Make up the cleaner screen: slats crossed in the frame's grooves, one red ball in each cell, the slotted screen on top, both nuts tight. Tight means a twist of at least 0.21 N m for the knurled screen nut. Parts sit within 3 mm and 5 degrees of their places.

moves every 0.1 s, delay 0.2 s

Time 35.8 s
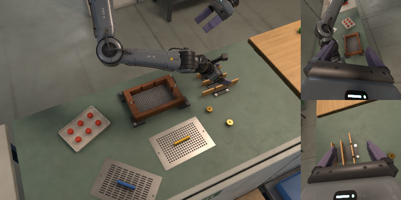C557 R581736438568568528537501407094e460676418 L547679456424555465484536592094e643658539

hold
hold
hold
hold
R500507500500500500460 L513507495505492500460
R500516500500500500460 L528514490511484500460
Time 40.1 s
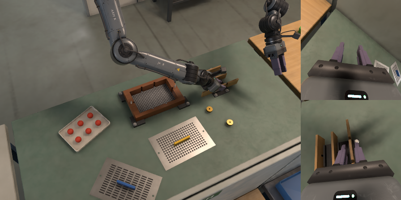C557 R586762441567569528539500408019e470685427 L639721426527564428427465441042e639665551

hold
hold
hold
R500488500
R500476500
R499470499
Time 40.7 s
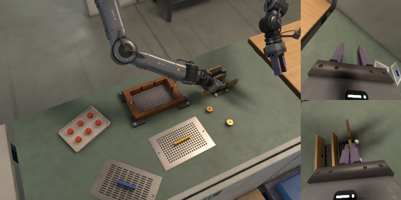C557 R586760441567569528539500408007e470684426 L639721427527564428427465441042e639665551

R496469499
R485473498
R472480495
R459489493500499499500
R452496492
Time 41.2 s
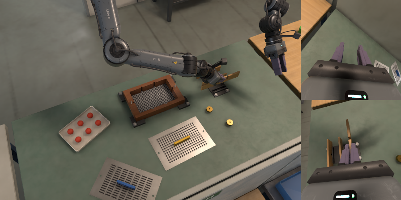C557 R579745440567569528539500408007e460679420 L639721426527564428427465441042e639665551

R450500491
R450500491
R450500491
R449500491
R449500491
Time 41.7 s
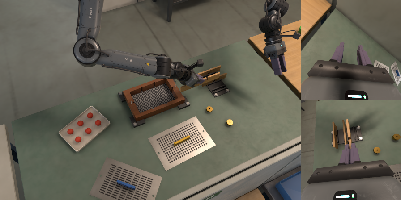C557 R551744435567569528540499408007e433675418 L639721426527564428427465441042e639665551

R450500491
R450499492
R450499491
R450500491
R451501491
